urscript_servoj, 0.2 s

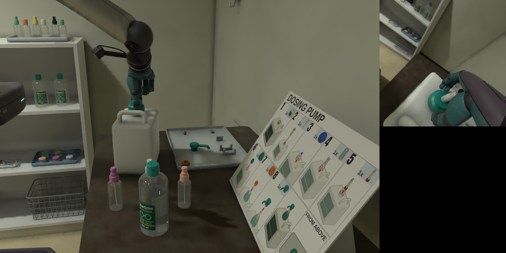R joints 36 42 35 92 17 60 -111, 515 13 193, 1 1 -100, -6 100 1, 54, tips 15 12 124, 23 81 125, 7 81 125, -10 40 66, -21 39 60. Torso joints 671. Base. Camera 597 -959 475, 7 94 -34, 100 -8 1
servoj([0.6326, 0.7250, 0.6030, 1.6000, 0.2963, 1.0543, -1.9323])
rq_move(113)
set_thumb([0.015, 0.012, 0.124])
set_index([0.023, 0.081, 0.125])
set_middle([0.007, 0.081, 0.125])
set_ring([-0.010, 0.040, 0.066])
set_little([-0.021, 0.039, 0.060])
set_torso([0.671])
set_base([0.000, 0.000, 0.0000])

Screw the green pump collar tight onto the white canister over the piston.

servoj([0.5185, 0.8652, 0.6385, 1.3722, 0.0411, 1.4284, -2.2204])
set_little([-0.021, 0.039, 0.059])
